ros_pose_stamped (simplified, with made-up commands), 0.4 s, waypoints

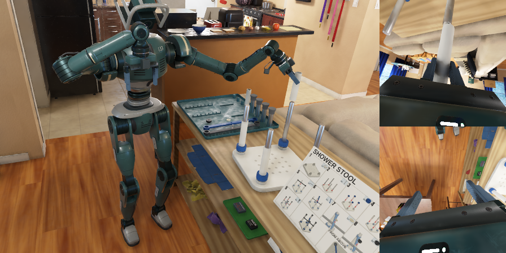R 377 -178 478, 0 0 -100, 0 100 0, 110. L 578 570 425, 52 48 -71, -67 74 1, 31. Base. Camera 1397 -696 909, -70 53 -48, 58 81 4
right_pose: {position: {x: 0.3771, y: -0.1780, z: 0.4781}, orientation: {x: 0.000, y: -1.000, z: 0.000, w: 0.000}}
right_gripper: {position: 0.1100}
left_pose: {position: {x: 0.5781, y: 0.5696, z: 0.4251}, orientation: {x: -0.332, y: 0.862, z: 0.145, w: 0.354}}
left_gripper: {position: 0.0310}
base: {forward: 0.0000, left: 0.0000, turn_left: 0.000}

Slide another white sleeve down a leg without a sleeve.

right_pose: {position: {x: 0.3768, y: -0.1778, z: 0.4782}, orientation: {x: 0.000, y: -1.000, z: 0.000, w: 0.000}}
left_pose: {position: {x: 0.5805, y: 0.5637, z: 0.2707}, orientation: {x: -0.334, y: 0.862, z: 0.141, w: 0.355}}
left_gripper: {position: 0.0000}
base: {forward: 0.0000, left: -0.0001, turn_left: 0.000}
